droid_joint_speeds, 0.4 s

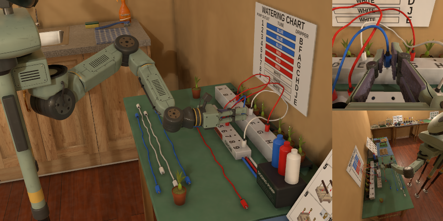R joints -31 105 114 123 4 -77 62, 826 -209 113, 98 -20 -6, -20 -98 0, 13. Torso joints 602. Base. Camera 133 -1215 720, 34 83 -44, 91 -41 -6

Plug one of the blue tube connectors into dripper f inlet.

[0.13, -0.08, 0.00, -0.43, 0.00, 0.29, 0.02, 1.00, 0.000, 0.000, 0.000, 0.000]
